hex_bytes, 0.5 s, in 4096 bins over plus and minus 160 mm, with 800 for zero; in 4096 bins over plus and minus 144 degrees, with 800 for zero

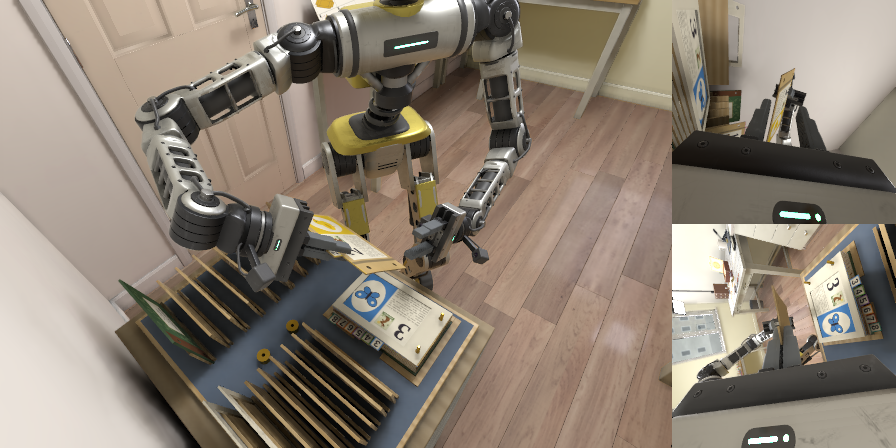R -23 410 346, 84 53 15, -43 80 -41, 2. L 112 498 429, -67 -40 -63, 29 -92 27, 36. Base. Camera 642, -5 71 70, 100 7 0

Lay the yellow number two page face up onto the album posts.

84479D9E485780C83AFFF7DB84281F7CC7F17FDAB5800800800
